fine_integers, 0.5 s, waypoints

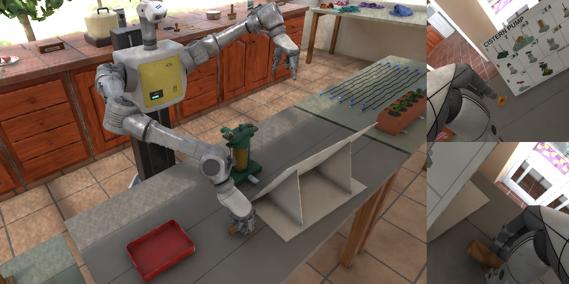R 863 -184 31, -9 1 -100, 99 14 -9, 19, tips 15 30 134, 26 66 135, 7 65 135, -11 47 60. L 592 308 324, 0 0 -100, -100 -2 0, 65, tips 9 6 134, 16 -103 137, 6 -47 80, -11 -43 72. Base. Camera 1288 -611 765, -65 51 -57, 63 78 -3
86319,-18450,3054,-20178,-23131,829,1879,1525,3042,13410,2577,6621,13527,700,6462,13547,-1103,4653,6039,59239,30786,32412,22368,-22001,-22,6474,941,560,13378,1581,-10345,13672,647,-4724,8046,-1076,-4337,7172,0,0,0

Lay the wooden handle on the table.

86347,-18435,3839,-20273,-23038,845,2838,1415,2452,13361,2548,7339,13529,696,7173,13523,-1103,4553,6139,59294,30776,32371,22413,-22040,-32,4554,1164,-812,13309,1590,-8774,12856,645,-4722,8034,-1074,-4337,7160,5,7,3
